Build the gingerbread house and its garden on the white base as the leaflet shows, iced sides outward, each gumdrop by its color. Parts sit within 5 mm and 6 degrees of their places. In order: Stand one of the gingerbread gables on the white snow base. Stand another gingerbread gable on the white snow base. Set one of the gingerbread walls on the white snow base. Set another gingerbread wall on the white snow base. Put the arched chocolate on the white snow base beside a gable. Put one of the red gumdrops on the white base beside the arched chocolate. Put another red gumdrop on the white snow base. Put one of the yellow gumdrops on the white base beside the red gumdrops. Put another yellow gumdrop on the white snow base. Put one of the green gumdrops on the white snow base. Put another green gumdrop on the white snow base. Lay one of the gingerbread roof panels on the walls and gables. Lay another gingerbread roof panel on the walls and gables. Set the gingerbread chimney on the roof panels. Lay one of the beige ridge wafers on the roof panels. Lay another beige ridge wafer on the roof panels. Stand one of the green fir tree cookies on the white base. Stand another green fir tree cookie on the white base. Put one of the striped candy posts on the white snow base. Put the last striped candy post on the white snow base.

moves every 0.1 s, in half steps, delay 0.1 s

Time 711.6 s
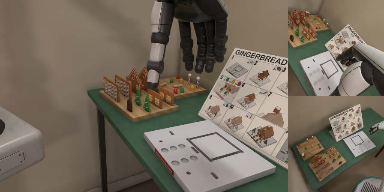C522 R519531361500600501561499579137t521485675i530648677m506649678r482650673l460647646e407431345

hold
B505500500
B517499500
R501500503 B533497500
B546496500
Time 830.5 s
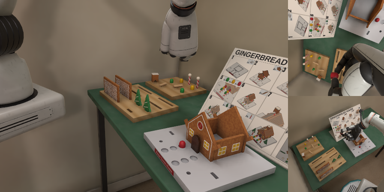C522 R533528442500520598507598480004t524547654i526582657m509562599r486558588l470557579e434437394

R510512444503536533500
R510512444502534535500
R509514446502534535500
R508518443504536536500
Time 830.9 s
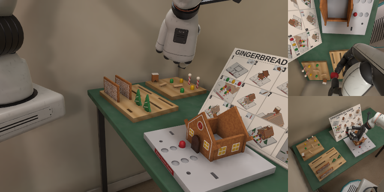C522 R537531429522521595476596485004t524547654i526582657m509562599r486558587l470557579e436437391

R506520445504534536500
R503522446502532535500
R503524446502534535500
R501526445502534535500
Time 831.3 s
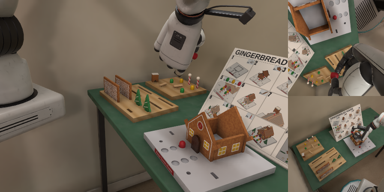C522 R540536416540527587448585497004t524547654i526582657m509562599r486558588l470557579e439439387

R501528447503534537500
R500530449503532537500
R497532450503532537500
R497534450501532537500
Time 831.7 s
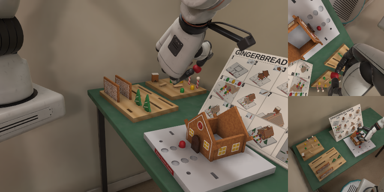C522 R541543404552539576427567516004t524547654i526582657m509562599r486558588l470557579e444443382

R496536454501532539500
R495540456502530539500
R493542457502530539500
R493546457502530539500
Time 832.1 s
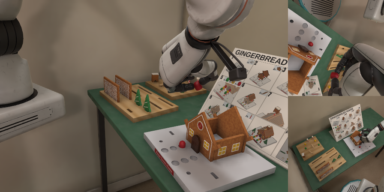C522 R540553393555554564417542536004t524547654i526582657m509562599r486558588l470557579e451448377

R493550461502530539500
R494554464500528540500
R494560466500526540500
R499568468500522534500
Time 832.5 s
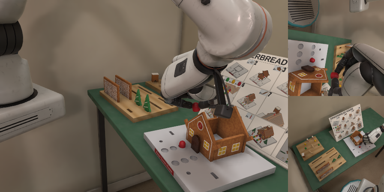C522 R539563384549568554417518553004t524547654i526582657m509562599r486558588l470557579e457454372

R505574474501518526500
R508572484503510516500
R507570492502502507500
R503558497
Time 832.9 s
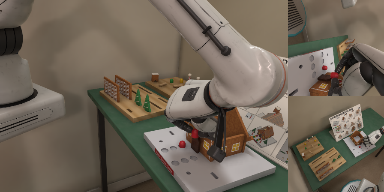C522 R540582378539577550422498563004t524547654i526582657m509562599r486558587l470557579e468470364

R499548502
R499534502
R499524502
R497512501
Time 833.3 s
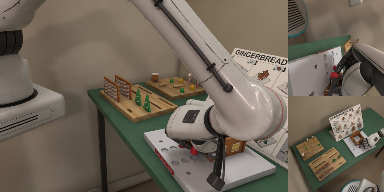C522 R540592377539577550422498563004t524547654i526582657m509562599r486558588l470557579e471475363

R497502501
hold
hold
hold
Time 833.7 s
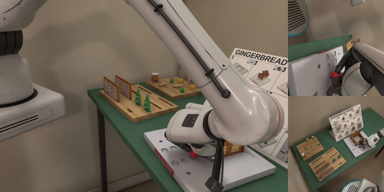C522 R540593378539577550422499563004t524547654i526582657m509562599r486558588l470557579e471475363

hold
hold
R499498502
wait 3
R499502502
R500506500
R500508500
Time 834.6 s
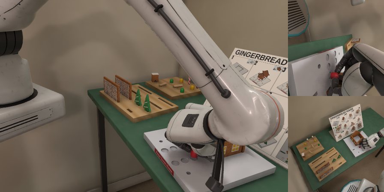C522 R540594378539577550422499563004t524547654i526582657m509562599r486558588l470557579e471476363

R498504499
R497502501
hold
R499502502
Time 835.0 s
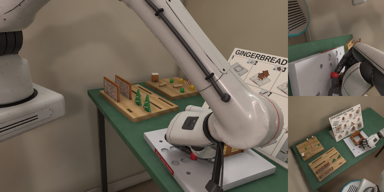C522 R540595378539577550422499563004t524547654i526582657m509562599r486558588l470557579e472476363

R499502502
R499502502
R498502499
R498502499
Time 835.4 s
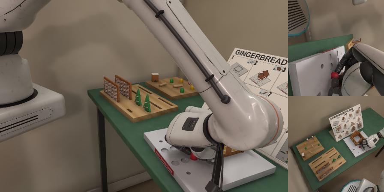C522 R540595378539577550422499563004t524547654i526582657m509562599r486558588l470557579e472476363

hold
R499498502
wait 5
Rt501501500i500499500
Rt500501500i500499500
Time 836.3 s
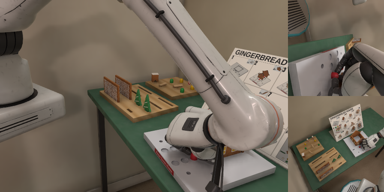C522 R540595378539577550422499563004t524547654i526582657m509562599r486558588l470557579e472477363

Rt500499500i500501500
Rt500498500i500502500
Rt500497500i500503500
Rt500497500i500503500
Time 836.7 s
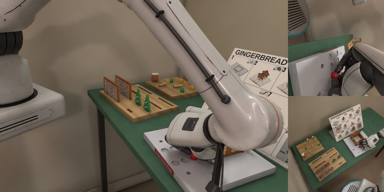C522 R540595378539577550422499563007t524544655i526584657m509562599r486558588l470557579e472477363

Rt500494500i499510500m500500502r500500502l500499502
Rt500496500i498511499m500500503r500500503l500500502
Rt500498500i498507500m500500503r500499504l501499504
Ri499501500m500500504r500500503l500500502
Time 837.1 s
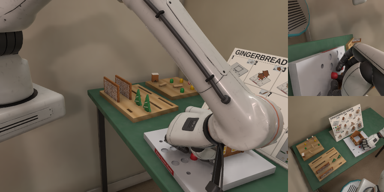C522 R540595378539577550422499563018t524540655i524595656m509562602r486558590l469556582e472477363

R497492501i500498500r500500503l500500502
R497476501m500500503r500500502l500500502
R498454499
R498432499l501499501
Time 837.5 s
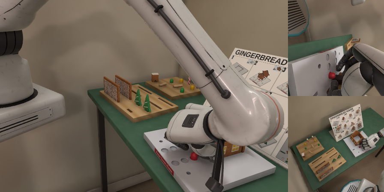C522 R540590378539577550422499563016t524540655i524593656m509561605r486558593l469556584e470473364

R499418502500498496500
R505408504497490486500
R497408514495480475500
R482422532493472467500
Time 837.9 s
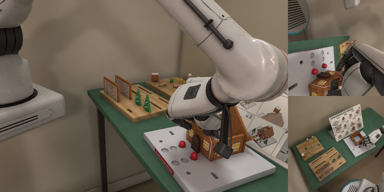C522 R540571379544574551418510557016t524540655i524593656m509561605r486557594l470555585e462461368

R467436548494466464500
R459450557495460466500
R457462563495458468500
R459470566497458469500
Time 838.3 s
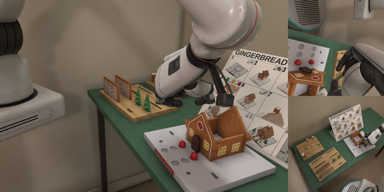C522 R534560389548565559412532536016t524540655i524593656m509561605r486557594l470555585e453450375

R459474566497458469500
R462478563498456471500
R463482561497456473500
R464488561497456473500
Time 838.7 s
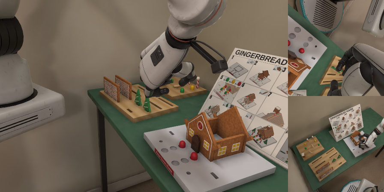C522 R524554405540555573417556503016t524540655i524593656m509561605r486557594l470555585e441440386

R466488562500456472500
R469490561500456472500
R470492559499456474500
R470494559499454474500
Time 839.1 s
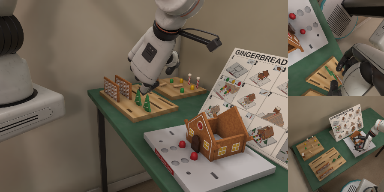C522 R516552419525548584435572477016t524540655i524593656m509561605r486557594l470555585e434437392

R470496557501454475500
R473496556500456477500
R475498557500456477500
R475500557503454475500
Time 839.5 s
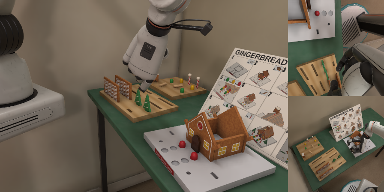C522 R509551432503546589461583459016t524540655i524593656m509561605r486557594l470555585e429435396

R475502555503454475500
R475502555502456477500
R476502553502456477500
R481502546503458480500
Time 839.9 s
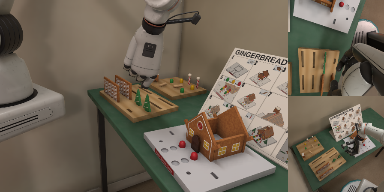C522 R502552444480545587493588452016t524540655i524593656m509561605r486557594l470555585e427434399

R485502541503462482500
R489504536502468484500
R490504528502478488500
R493502512502490494500
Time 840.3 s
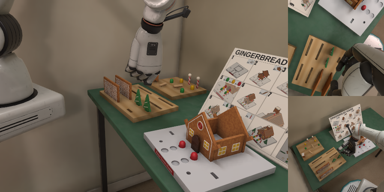C522 R499553452465547581515588455016t524540655i524593656m509561605r486557594l470555585e428434401

R497498501
hold
hold
hold
R497502514500488494500
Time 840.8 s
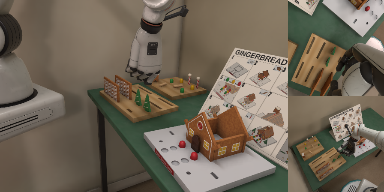C522 R499553452464547580516588455016t524540655i524593656m509561605r486557594l470555585e427434401

R493506530501474485500
R491510541503464482500
R490510545505458481500
R491510548505456481500
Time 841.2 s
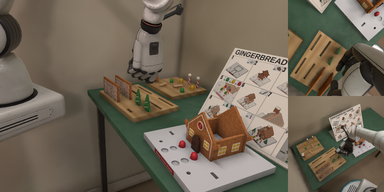C522 R497555459453551572535586462016t524540655i524593656m509561605r486557594l470555585e429435404

R493510548503456480500
R497512548504458478500
R499512549506456479500
R502514548506456479500
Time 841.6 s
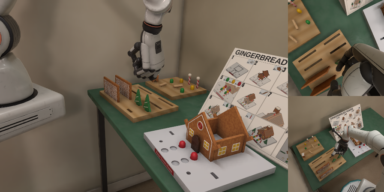C522 R495558469439557555557580481016t524540655i524593656m509561605r486557594l470555585e433437409

R507516550506458479500
R509518550506458479500
R513518552506458477500
R517518553506458477500
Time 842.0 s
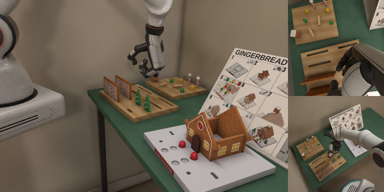C522 R496563479433566534572570506016t524540655i524593656m509561605r486557594l470555585e438440415

R522520555506460477500
R526522557507460475500
R532524559507460475500
R537524561507460475500
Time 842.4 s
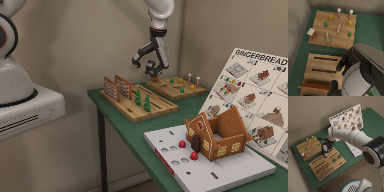C522 R501568491437576515576556534016t524540655i524593656m509561605r486557594l470555585e444445422

R543526563508460473500
R547526564509462471500
R552524566509464471500
R558524568507466470500
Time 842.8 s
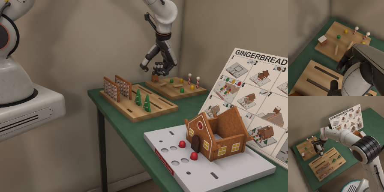C522 R512575504451587501570539560016t524540655i524593656m509561605r486557594l470555585e452454431

R562524570507466469500
R564524569509470469500
R567522567509472471500
R567520566509474471500
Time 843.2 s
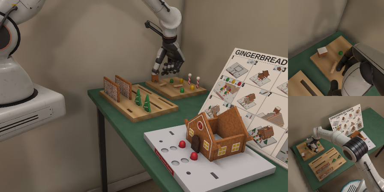C522 R527581519471595494559523578016t524540655i524593656m509561605r486557594l470555585e458465440

R569518562509476469500
R568514559509480471500
R565512556508482473500
R557510547507486475500
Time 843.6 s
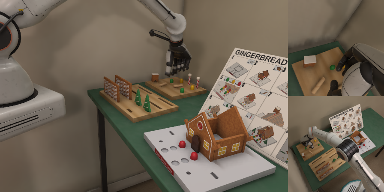C522 R542585533492599494546509588016t524540655i524593656m509561605r486557594l470555585e464478447

R551508540506488477500
R544506531507490481500
R536506524506492483500
R525508513505494487500
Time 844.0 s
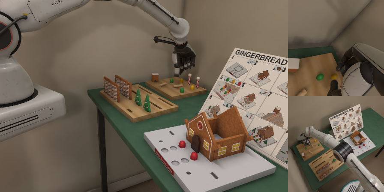C522 R553588542507600497538500593016t524540655i524593656m509561605r486557594l470555585e467487450

R513510505503496493500
R507506498501500496500
hold
hold
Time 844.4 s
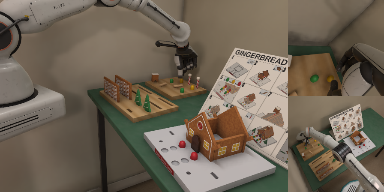C522 R557589544511599498536498593016t524540655i524593656m509561605r486557594l470555585e467489450

hold
hold
R499496497
R500496496
hold
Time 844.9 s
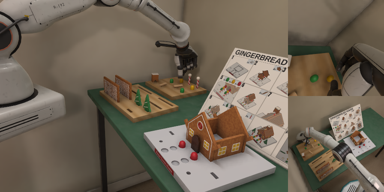C522 R557589544512599498536497593016t524540655i524593656m509561605r486557594l470555585e467489450

hold
hold
R499510497
R499524497
